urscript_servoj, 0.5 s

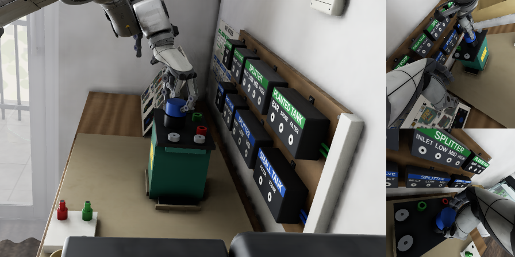R joints 123 30 -105 99 95 -87 134, 649 0 270, 0 1 -100, 67 -74 -1, 48, tips 13 18 134, 26 82 135, 7 82 135, -11 46 60. L joints 106 88 -87 124 102 -58 25, 571 271 315, -7 5 -100, -82 57 9, 44, tips 14 -21 134, 26 -81 136, 6 -80 135, -11 -44 71. Torso joints 656. Base. Camera 517 -941 623, 18 90 -40, 98 -13 14
servoj([2.1443, 0.5280, -1.8306, 1.7284, 1.6662, -1.5120, 2.3340]) # right
rq_move(136) # right
set_thumb([0.013, 0.018, 0.134]) # right
set_index([0.026, 0.082, 0.135]) # right
set_middle([0.007, 0.082, 0.135]) # right
set_ring([-0.011, 0.046, 0.060]) # right
servoj([1.8487, 1.5427, -1.5206, 2.1676, 1.7742, -1.0112, 0.4294]) # left
rq_move(147) # left
set_thumb([0.014, -0.021, 0.134]) # left
set_index([0.026, -0.081, 0.136]) # left
set_middle([0.006, -0.080, 0.135]) # left
set_ring([-0.011, -0.044, 0.071]) # left
set_torso([0.656])
set_base([0.000, 0.000, 0.0000])

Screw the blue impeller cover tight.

servoj([2.1464, 0.4568, -1.8289, 1.6109, 1.7863, -1.6255, 2.4632]) # right
rq_move(173) # right
set_thumb([0.013, 0.029, 0.132]) # right
set_index([0.025, 0.077, 0.134]) # right
set_middle([0.007, 0.076, 0.134]) # right
servoj([1.8491, 1.5437, -1.5202, 2.1693, 1.7743, -1.0106, 0.4304]) # left
set_thumb([0.013, -0.020, 0.134]) # left
set_base([0.000, 0.000, 0.0004])
